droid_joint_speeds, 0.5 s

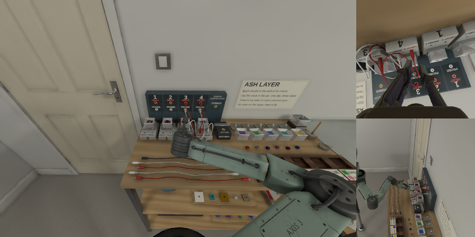R joints 72 92 -89 141 33 -72 -86, 743 -4 902, 87 0 -50, 11 97 21, 18. Torso joints 598. Base. Camera 243 1 1343, 81 1 -59, 2 -100 0

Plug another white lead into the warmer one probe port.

[-0.49, 0.18, 0.59, -0.69, 1.74, -0.71, 0.39, 0.85, 0.002, 0.000, 0.000, 0.000]
